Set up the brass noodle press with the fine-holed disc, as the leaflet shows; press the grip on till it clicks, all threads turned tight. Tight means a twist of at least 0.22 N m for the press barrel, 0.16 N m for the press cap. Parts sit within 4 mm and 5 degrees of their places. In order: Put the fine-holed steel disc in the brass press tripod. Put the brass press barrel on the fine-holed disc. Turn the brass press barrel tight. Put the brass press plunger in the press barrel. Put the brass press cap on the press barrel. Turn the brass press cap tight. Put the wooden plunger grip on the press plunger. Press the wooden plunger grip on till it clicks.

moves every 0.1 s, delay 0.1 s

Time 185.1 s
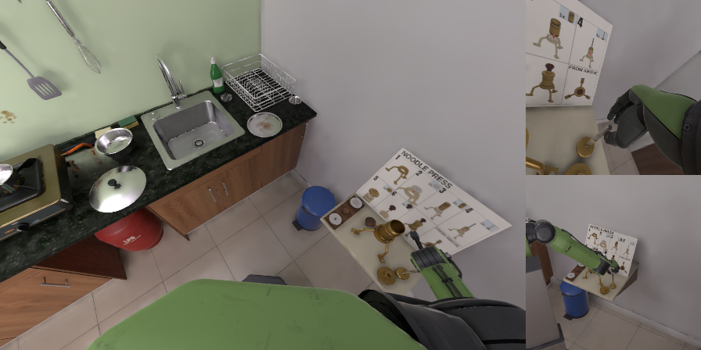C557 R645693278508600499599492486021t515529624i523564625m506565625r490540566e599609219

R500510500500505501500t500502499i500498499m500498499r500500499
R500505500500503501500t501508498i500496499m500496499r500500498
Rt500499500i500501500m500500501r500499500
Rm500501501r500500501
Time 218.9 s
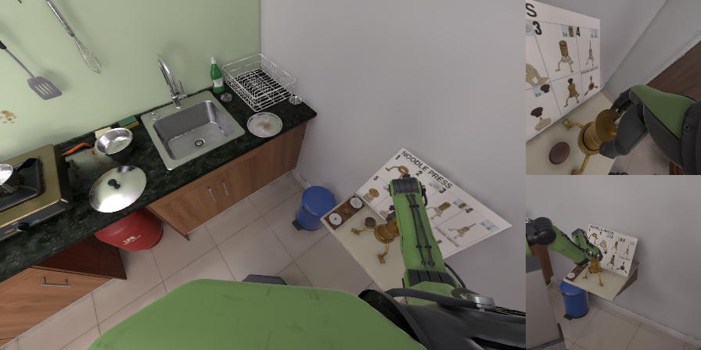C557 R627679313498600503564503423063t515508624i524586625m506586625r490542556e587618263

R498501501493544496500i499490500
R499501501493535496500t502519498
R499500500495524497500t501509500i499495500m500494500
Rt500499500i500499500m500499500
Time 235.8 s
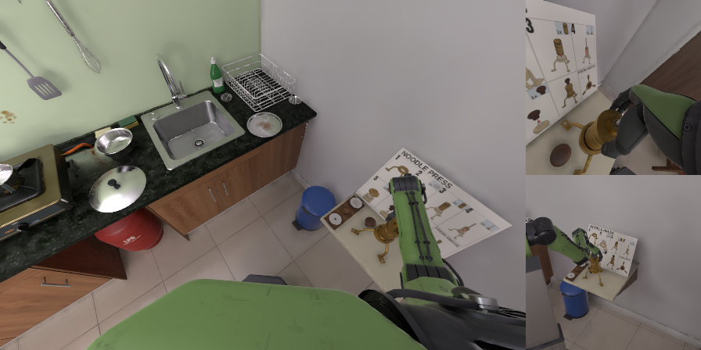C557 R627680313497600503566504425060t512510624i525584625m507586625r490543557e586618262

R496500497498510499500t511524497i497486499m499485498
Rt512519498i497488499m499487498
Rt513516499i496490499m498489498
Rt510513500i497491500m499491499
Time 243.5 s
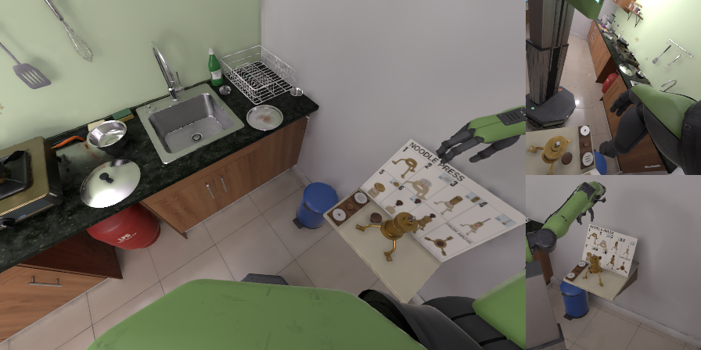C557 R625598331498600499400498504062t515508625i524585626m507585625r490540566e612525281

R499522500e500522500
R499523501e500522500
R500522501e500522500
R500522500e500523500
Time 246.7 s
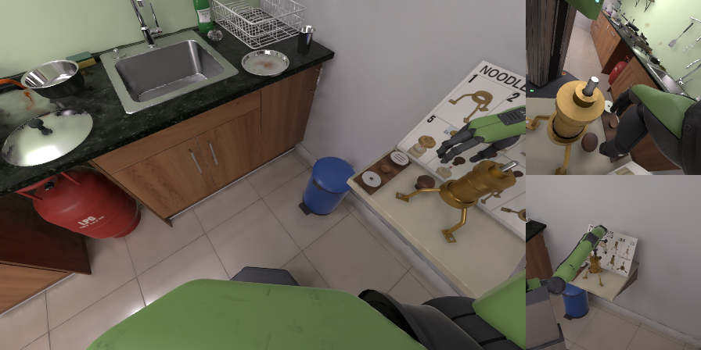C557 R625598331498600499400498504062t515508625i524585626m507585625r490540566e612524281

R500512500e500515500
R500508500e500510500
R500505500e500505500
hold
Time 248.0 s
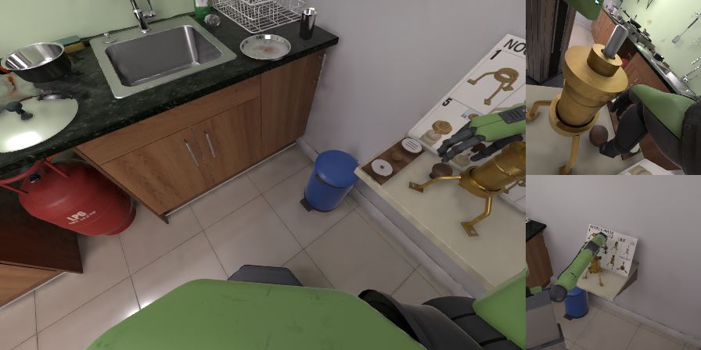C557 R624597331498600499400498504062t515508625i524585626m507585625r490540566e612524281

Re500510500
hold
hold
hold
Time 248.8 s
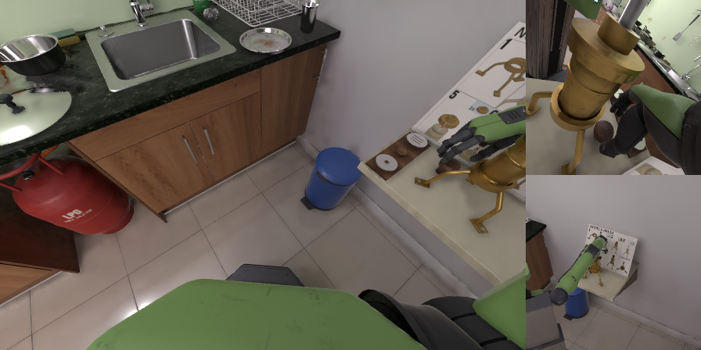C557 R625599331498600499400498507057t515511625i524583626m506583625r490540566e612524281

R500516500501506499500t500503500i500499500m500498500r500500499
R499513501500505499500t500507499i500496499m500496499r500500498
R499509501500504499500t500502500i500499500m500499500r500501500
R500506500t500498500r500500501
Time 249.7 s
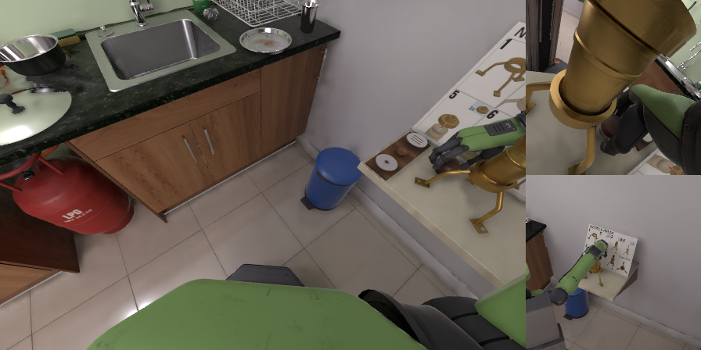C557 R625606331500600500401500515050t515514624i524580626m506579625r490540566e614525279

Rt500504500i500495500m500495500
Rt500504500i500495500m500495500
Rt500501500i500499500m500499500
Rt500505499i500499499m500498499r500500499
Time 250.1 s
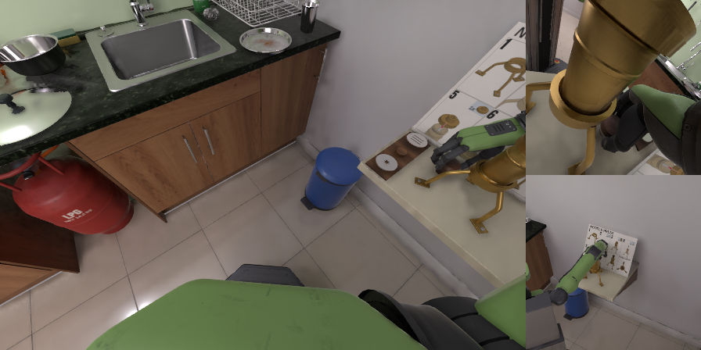C557 R625606331500600500401500515042t515517625i524574626m506574626r490540566e614525279

Rt500510498i499497499m500497498r500500497
Rt501512498i499495499m500495498
Rr500500497
Ri500494500m500493499r500500497
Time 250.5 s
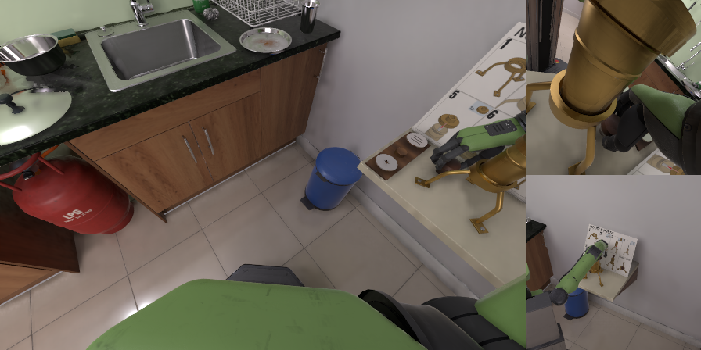C557 R625606331500600500401500515040t515519624i523574625m506575625r490540563e614525279

Ri500494499
Rr500500497
hold
R500498500t500511498r500501497
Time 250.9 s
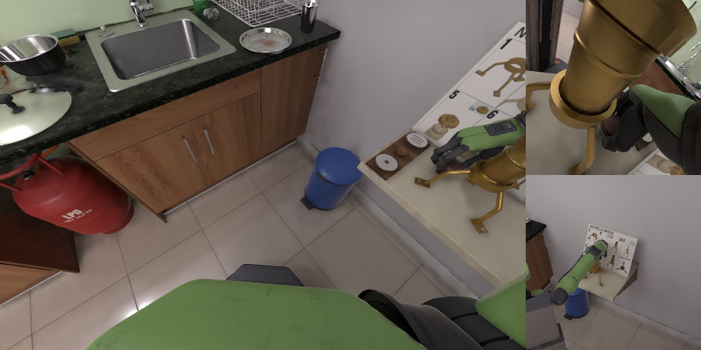C557 R625606331500600500401500515040t515519624i524574625m507574625r490540560e614525279

R500495500e500495500
R499491501e500491500
R499488500m500495499r500501498e500487500
R499485500e500485500
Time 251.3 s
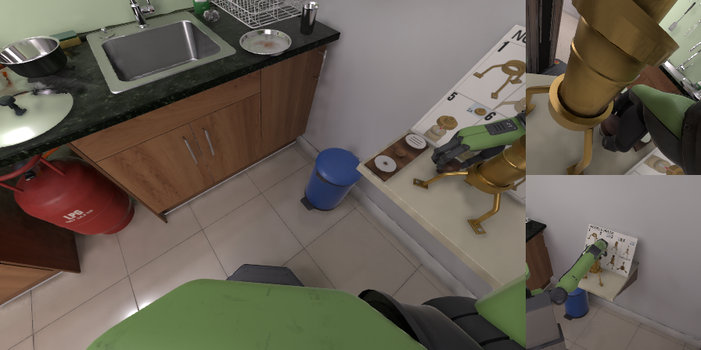C557 R624605331500600500401500515040t515519624i524574625m507574625r490542557e614525279

R500482500e500482500
R500479500e500480500
R500476500e500478500
R500473500e500477500
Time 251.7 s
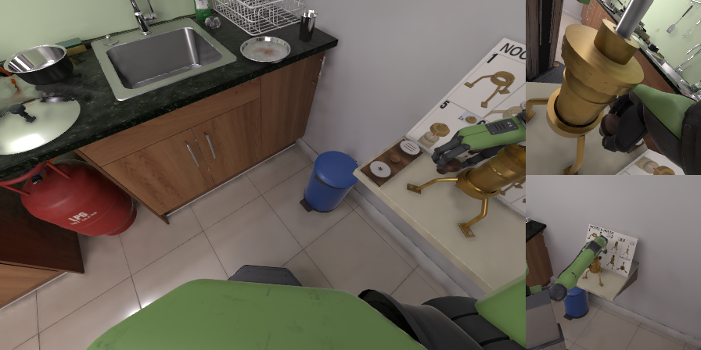C557 R625605331500600500401500515040t515519624i524574625m507574625r490542556e614525279

R500474500e500477500
R499476499e500477500
R499477499e500477500
R499476499e500477500
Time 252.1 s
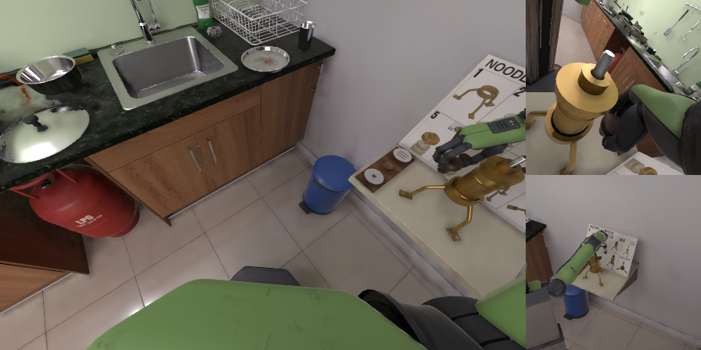C557 R625604331499600500401499515040t515519624i524574625m507574625r490542556e614524279

R500475500t502511498r500501500e500477500
R499476500e500477500
R499477500e500477500
R499477499e500477500
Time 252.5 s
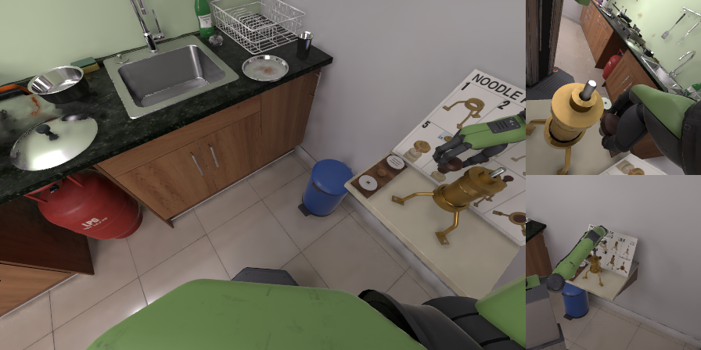C557 R624604331499600500401499515040t516519624i524574625m507574625r490543556e614524279

R500476499e500477500
R500476499e500477500
R500476500e500477500
R499476500e500477500
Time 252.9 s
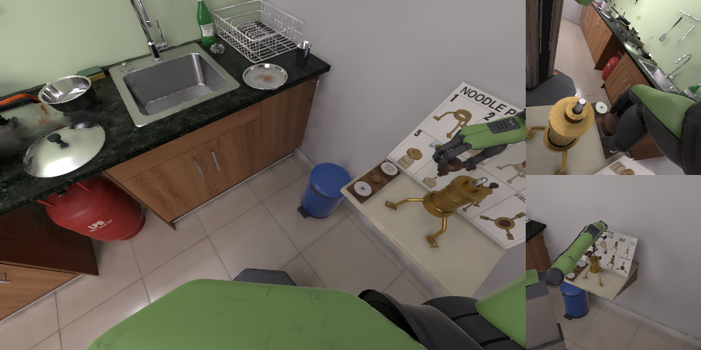C557 R625604331499600500401499515040t516519624i524574625m507574625r490543556e614525279

R499475500e500476500
R499476500e500477500
R500476500e500477500
R500476499e500477500
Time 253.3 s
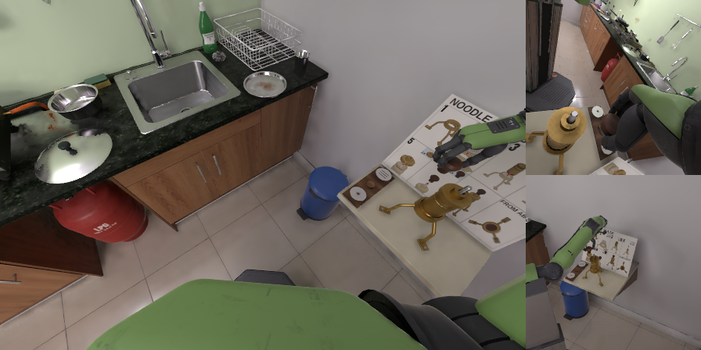C557 R625604331499600500401499515040t516519624i524574625m507574625r490543556e614524279

R500475499e500477500
R500475499e500477500
R499476500e500477500
R499476500e500477500
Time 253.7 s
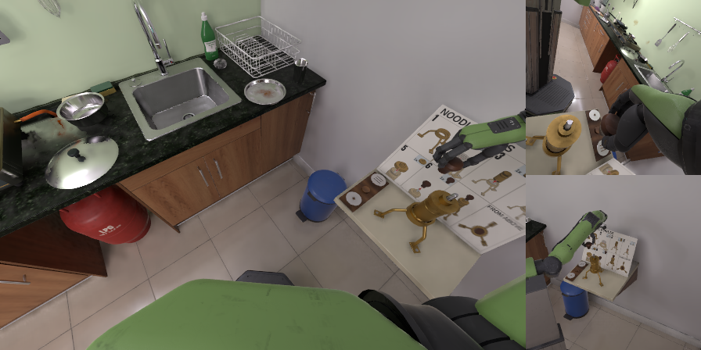C557 R625604331499600500401499515040t516519624i524574625m507574625r490543556e614524279

R499476500e500477500
R500476500e500477500
R500476499e500477500
R500476499e500477500
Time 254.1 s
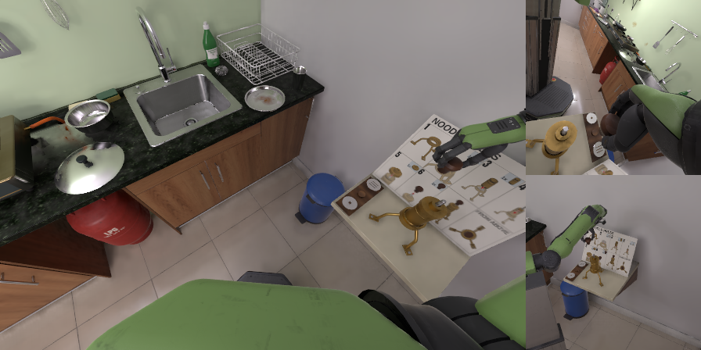C557 R625604331499600500401499515040t516519624i524574625m507574625r490543556e614524279

R499476500e500477500
R499477500e500477500
R499475500e500477500
R500475499e500477500
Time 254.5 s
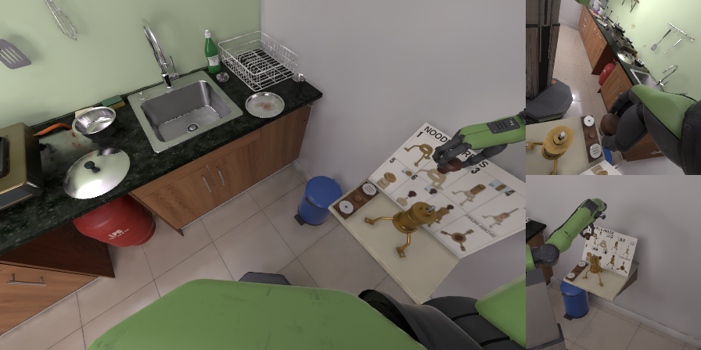C557 R625604331499600500401499515040t516519624i524574625m507574625r490543556e614524279

R500476500e500477500
R499476500e500477500
R499477500e500477500
R499478499e500478500
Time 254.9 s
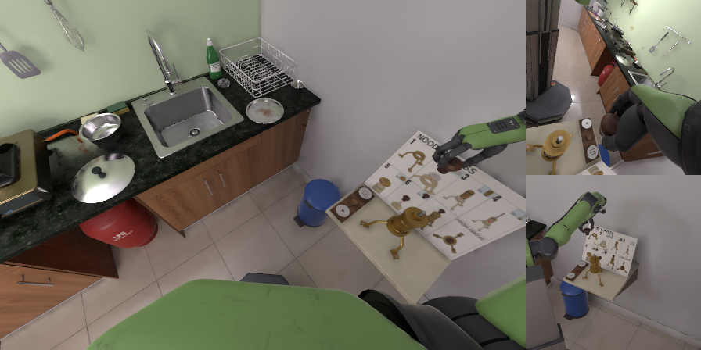C557 R625604331499600500401499515040t516519624i524574625m507574625r490543556e614524279

R500481499e500479500
R500485500t500511499m500494498e500482500
R500489500e500487500
R500492500e500491500
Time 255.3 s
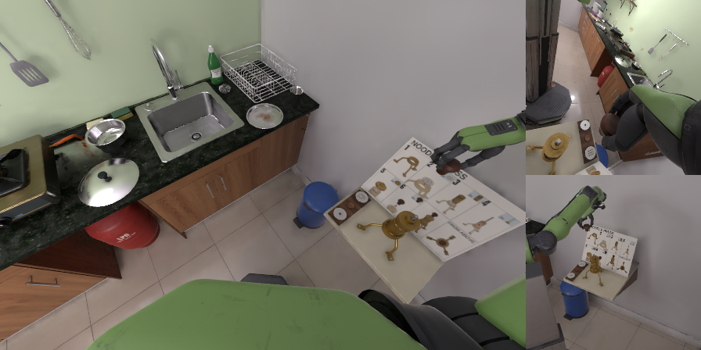C557 R625605331500600500401500515040t516519624i524574625m507574625r490543556e614525279

R500494501e500494500
hold
hold
R500499500
hold
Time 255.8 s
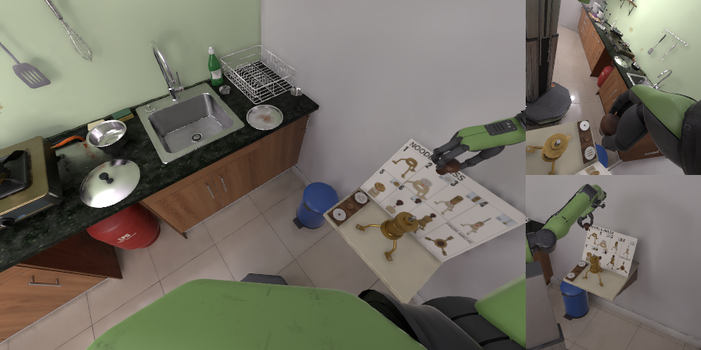C557 R625605331500600500401500515040t515519625i524574625m507574625r490543556e614525279

hold
R500498500
R500492500e500491500
R499483500e500483500
R499476500e500477500
R499473500e500476500
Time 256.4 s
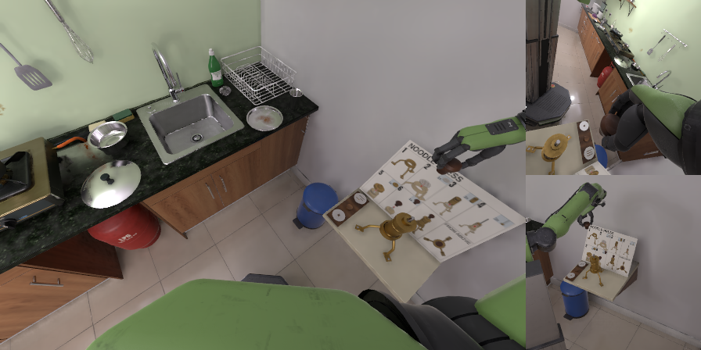C557 R624605331500600500401500515040t515519625i524574625m507574625r490543556e614524279

R499474500e500476500
R499480500e500478500
R500489500e500486500
Re500495500
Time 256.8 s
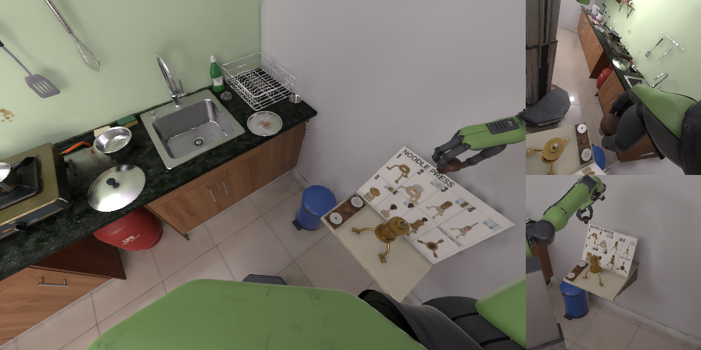C557 R624605331500600500401500515040t515519625i524574625m507574625r490543556e614524279

R500500500
hold
hold
R506501503503505498500
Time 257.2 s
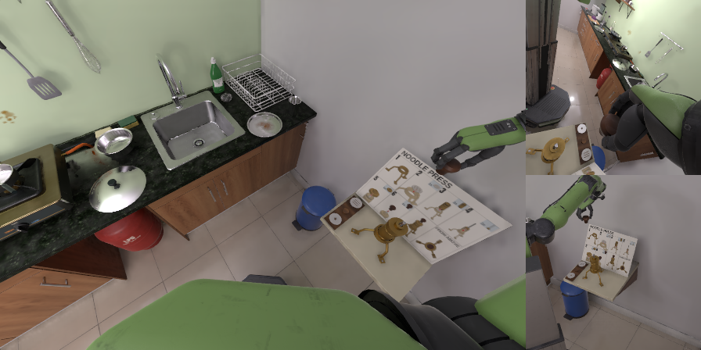C557 R624605331500600500401500515040t515519625i524574625m507574625r490543556e614525279

R514504505507511497500
R523507507510518496500
R529509509512522495500
R532509510513524495500
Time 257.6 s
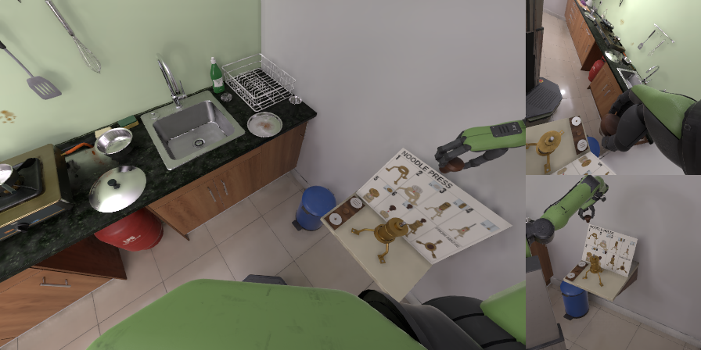C557 R632607334505599510406501533040t515519625i524574625m507574625r490543556e618527271

R532508509514525496500
R531508508514526497500
R531507507513526498500
R532507505512526498500
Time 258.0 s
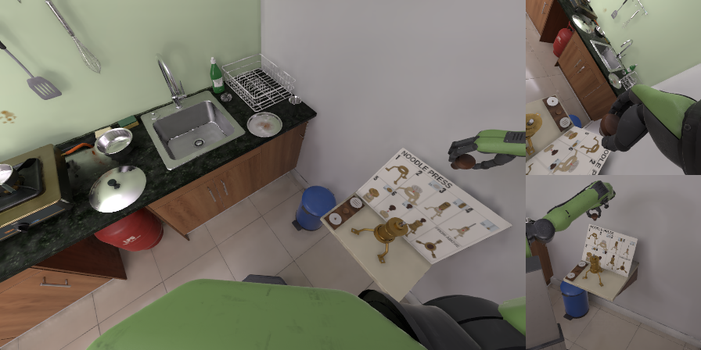C557 R645611338516596525424496564040t515519625i524574625m507574625r490543556e623532259

R532507503512526499500
R531508501512526500500
R530508499511527501500
R528508497511527502500
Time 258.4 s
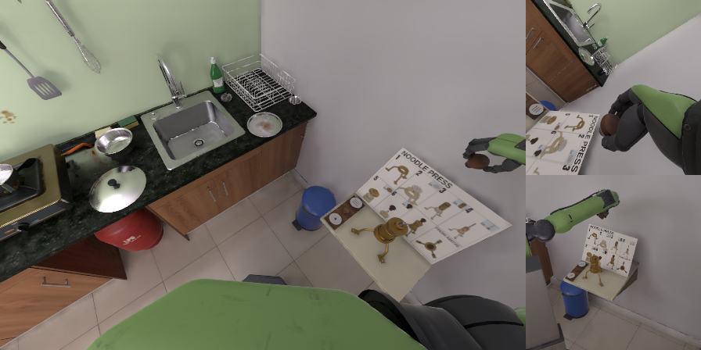C557 R659614339527591532453484587040t515519625i524574625m507574625r490543556e626540249

R526509496511527502500
R524510494510526502500
R522511492510526503500
R520513490510527504500
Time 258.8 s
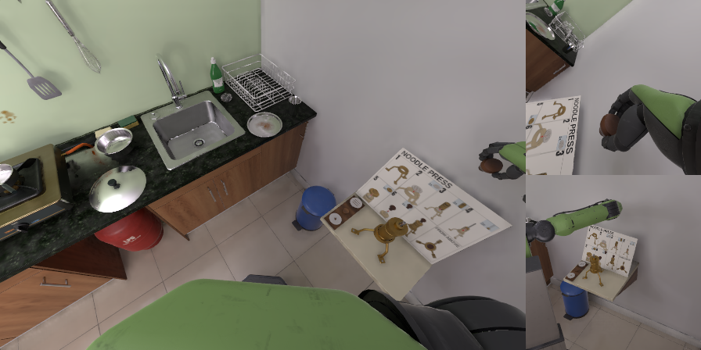C557 R671618337536587533489469594040t515519625i524574625m507574625r490543556e627550241

R518514488510527505500
R514515487509526506500
R511517486509526506500
R507519486508526507500
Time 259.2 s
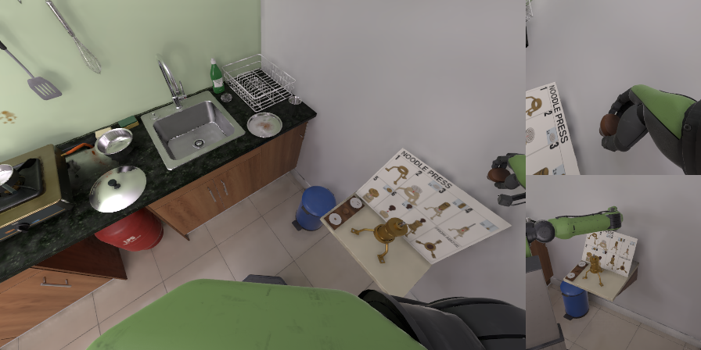C557 R678625332541586530528457586040t515519625i524574625m507574625r490543556e626563235

R504520486508526507500
R500521486508526508500
R496523485507527509500
R491523485506527509500
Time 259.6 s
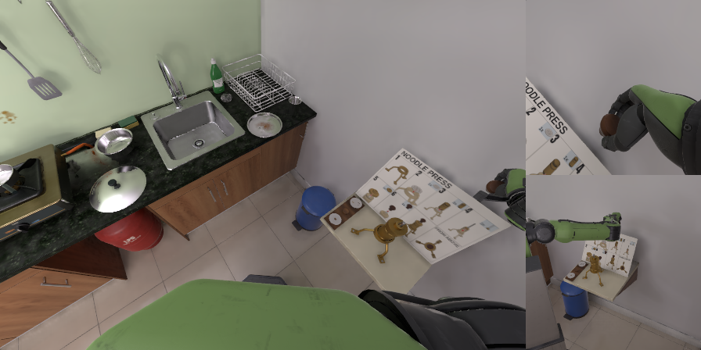C557 R679634326541588524562454563040t515519625i524574625m507574625r490543556e622577233

R486524486506526509500
R481524487505526510500
R476525487504526511500
R469524488504526511500
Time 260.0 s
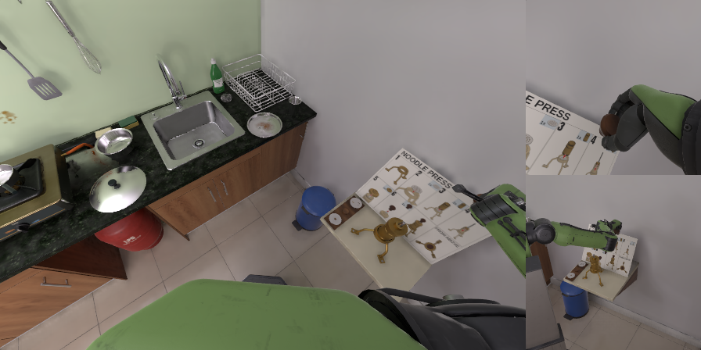C557 R672644320536592516587461530040t515519625i524574625m507574625r490543556e616592234

R463524489503525512500
R457522491502525513500
R452520493500525513500
R447517495499524514500
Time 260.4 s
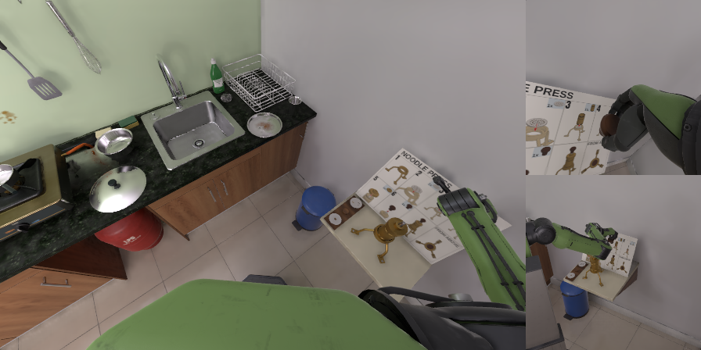C557 R656654315523597510597477495040t515519625i524574625m507574625r490543556e607605239

R445514497498522513500
R450508498498519512500
R458504499498515510500
R469502499498510507500
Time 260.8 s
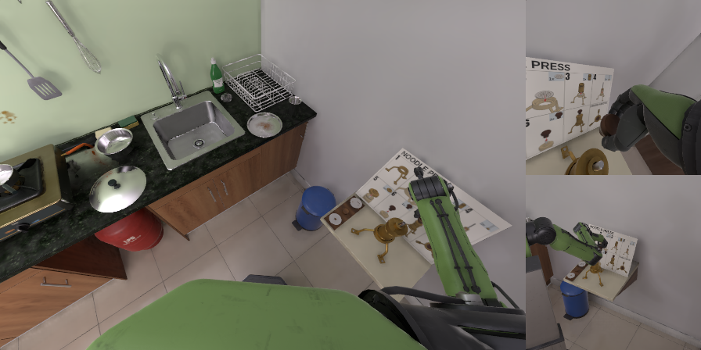C557 R634659313508600503594494466040t515519625i524574625m507574625r490543556e597614247

R479501500498506505500
R489500500499503503500
hold
hold
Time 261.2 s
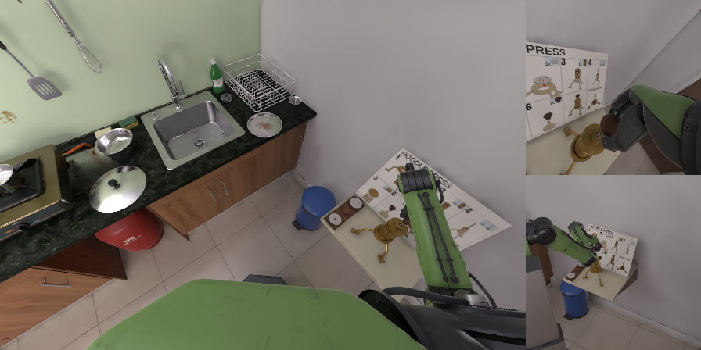C557 R626659313502600501591499458040t515519625i524574625m507574625r490543556e594616249

Rt501512498i499496500m500495499
R500501500500501500500
R500503500499502501500
R499506500499504501500
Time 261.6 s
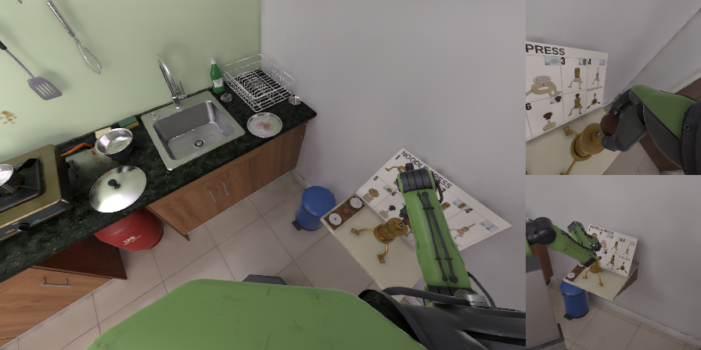C557 R626660313501600500590499457040t516519625i524574625m507574625r490543556e594616250

R499507500500503501500
R500507499
hold
hold
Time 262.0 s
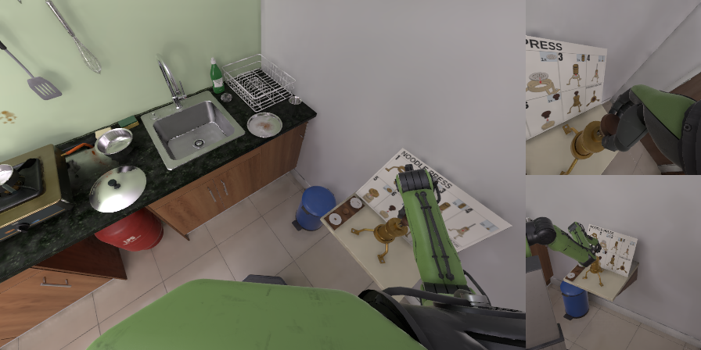C557 R626662313500600500589500455040t516519625i524574625m507574625r490543556e593617250

hold
R499503500500496500500
R499506500501493500500
R500506499501492500500
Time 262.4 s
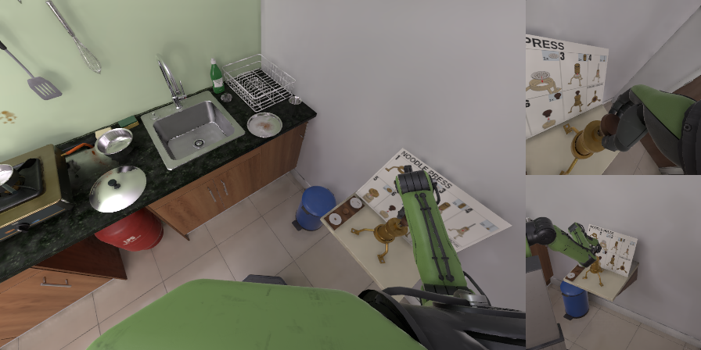C557 R626664313500600501591500459040t516519625i524574625m507574625r490543556e593617248

R500504500501494500500
R500502500501496500500
hold
hold
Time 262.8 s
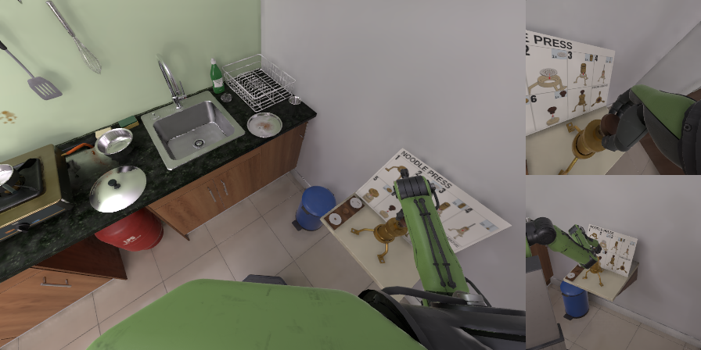C557 R626665313500600502594500465040t516519625i524574625m507574625r490543556e593617247

Rt501509499m500496499
Rt500503500i500499500m500499500
Rt500499500i500501500m500501500
Rt500498500i500502500m500502500
Rt500497500i500504500m500503500
Rt500496500i500504500m500504500
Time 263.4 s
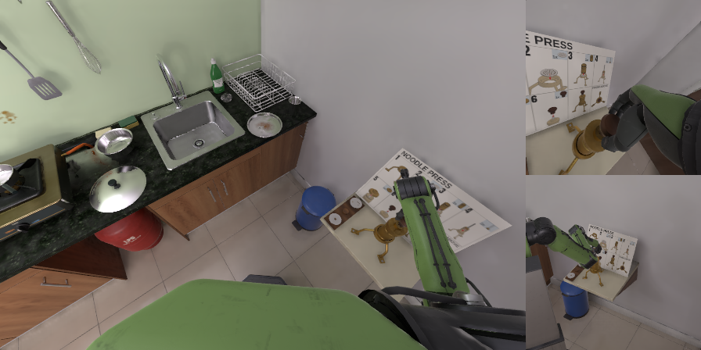C557 R626665313500600502594500465044t515517625i524576626m507576625r490543556e593617247

Rt500496500i500504500m500504500r500498504
Rm500503500r500499505
Rr500499505
Rr500499506
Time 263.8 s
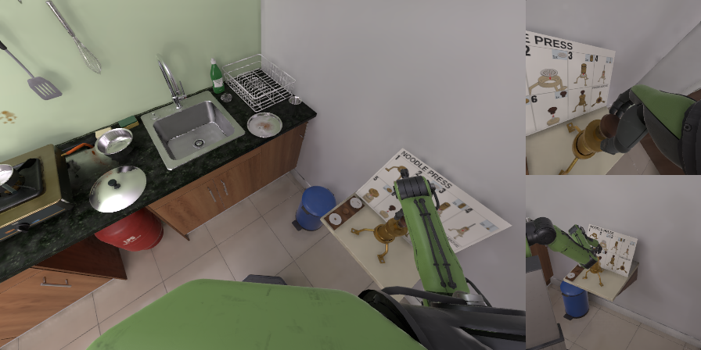C557 R626665313500600502594500465052t515513625i524580626m507580626r490542560e593617247

R500499500
R500493500499501500500r500499504
R500486501498501499500t500504500i500495500m500495500
R500484501t500512500i500488500m500488500
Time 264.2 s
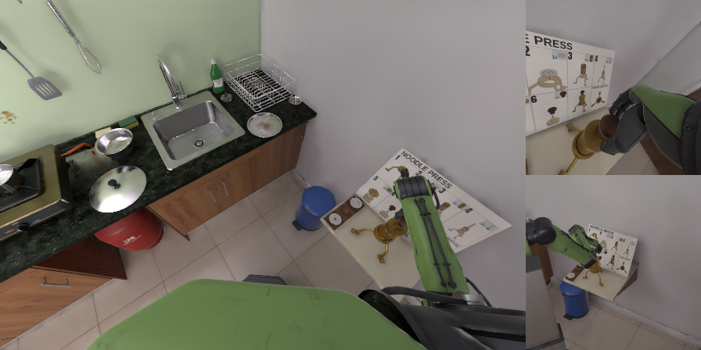C557 R626663313501600501593500464053t515513625i524580626m507581626r490540566e594616248

R501486501498500499500i500488500m500488500
R501492500t500512500i500487500m500487500
Rt500511500i500494500m500494500
R499503500t500504500i500494500m500494500
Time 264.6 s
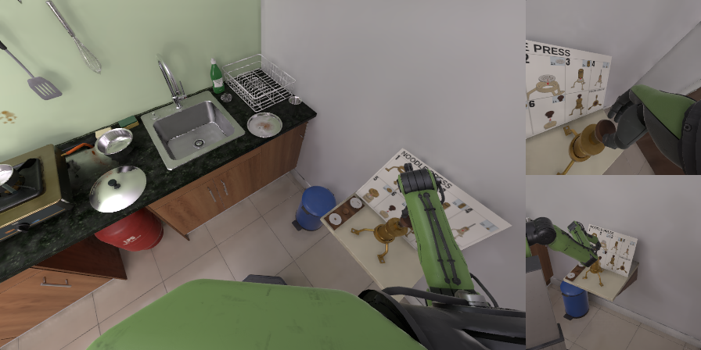C557 R627658313502600499593498464025t515526625i524566626m507566626r490540566e595615248

R499507500500500501500t500504500
R500509500t500506498i499494499m499495499r500500499
R500509500t501514495i499492497m499493497r500500497
R499511500501500501500t500502500i500501500m500499501r500500501
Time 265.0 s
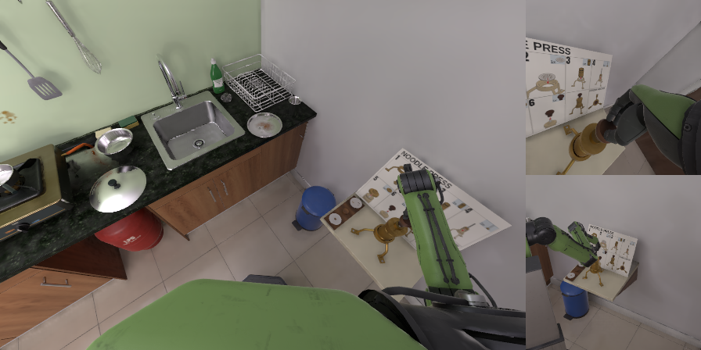C557 R627660313501600499593499464015t515531625i524560625m506562625r490540566e595616249

R500513500r500500501
R500513500t500502499i500501500m500499500
Rt500507498i499496499m500496499r500500498
Rt501510497i499494498m500494498r500500497
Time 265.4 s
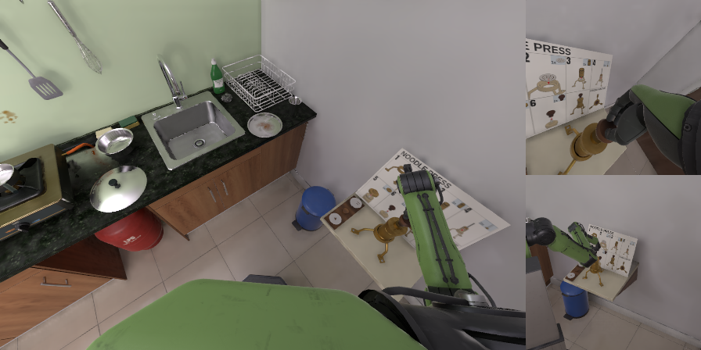C556 R627660314501600501593499464014t515534624i524561625m506563624r490540566e595616250

Rt501512496i499493498m500492498r500500497
R500512500t502515495i499492497r500500498
R500508500499500501500t501507498i499498499m500497499
R500503500t500491501i500511501m500509501r500500502
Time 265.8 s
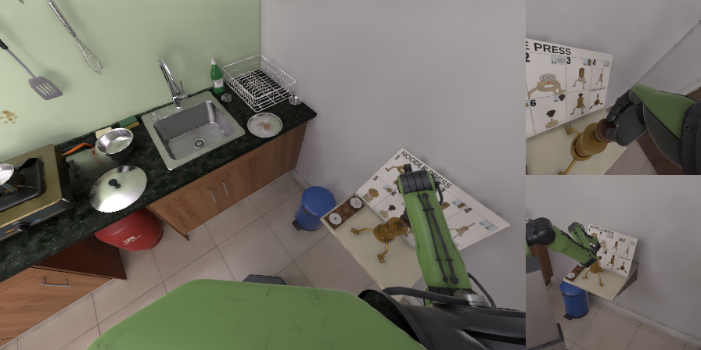C556 R627660314501600501593499464013t515534623i524561625m506563624r490540562e595616250

R500499499499501500500t500479501i500520501m500517501r500500504
R501496499t500475501i501521500m500518501
R500495499t500484500i500512499m500512500
R499498499500500500500t500494500i500504500m500504500
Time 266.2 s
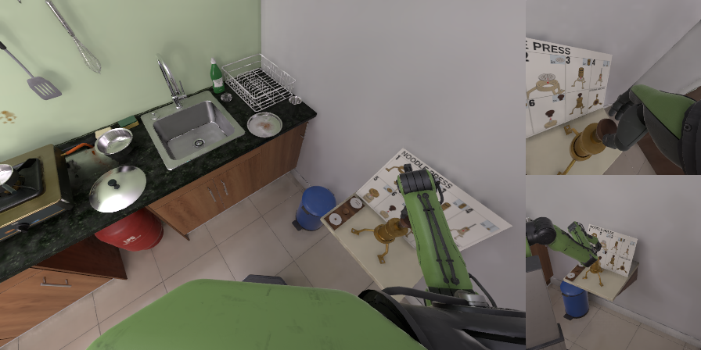C557 R626659313501600499593498463050t515515624i524580625m506580625r490540566e594616248

R499506500
R500514501500499501500i500499500m500499500
R501516500500499501500
R500513500501500501500
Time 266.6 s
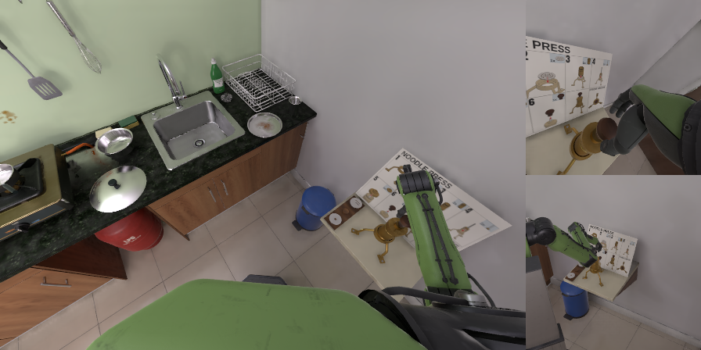C557 R627663313500600499593500464055t515512624i524581625m506582625r490540566e593616248

R499508500
hold
hold
R500500500t500504500i500496500m500496500
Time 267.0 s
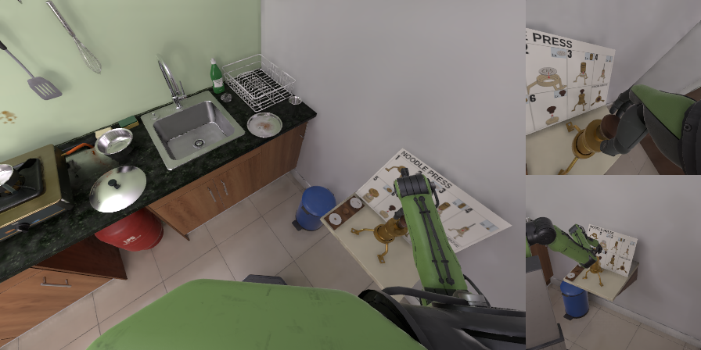C557 R626665313499600500593501464054t515512624i524581625m506581625r490540566e593617248

Rt500505500i500495500m500495500
Rt500505500i500495500m500495500
Rt500504500i500495500m500495500
Rt500504500i500495500m500495500
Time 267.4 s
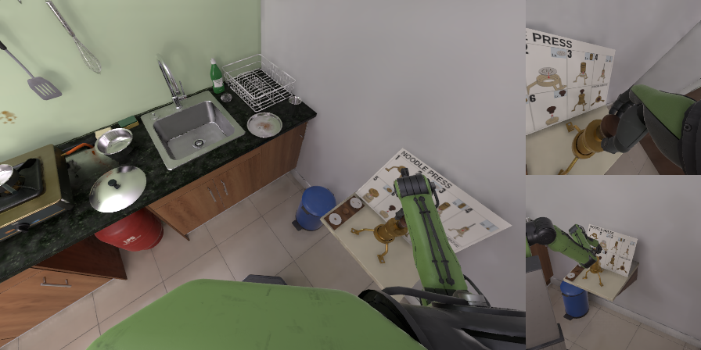C557 R626665313499600500593501464044t515517624i524575625m506576625r490540566e593617248

Rt499500500
Rt500506499i499499500m500498499r500500499
Rt501513498i499496499m500496498r500500497
R499499500t501518497i499494499m500493498
R499493500500499499500i499493499r500500497
R500486500499498498500t501517497i499491499m500490498r500500497
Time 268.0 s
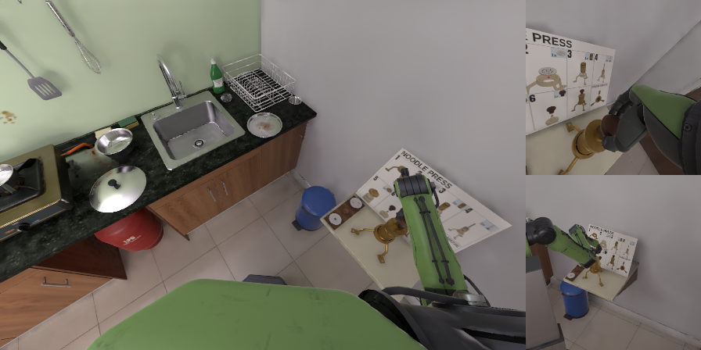C557 R626665313499600500593501464040t515519624i524574625m506575625r490540564e593617248

R500481500499498498500i499490498r500500497
R499480500499498498500r500500497
R499481501500499498500i499491498r500500497
R499485501500499498500
